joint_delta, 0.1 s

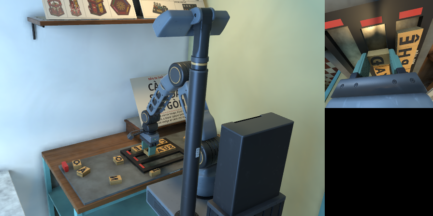R joints -5 24 122 0 30 -89, 451 35 61, 7 0 -100, 100 7 7, 49. Torso joints 489. Base. Camera -711 695 790, 79 -50 -35, -52 -85 4

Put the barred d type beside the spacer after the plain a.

R501504499500497499491 B500500500
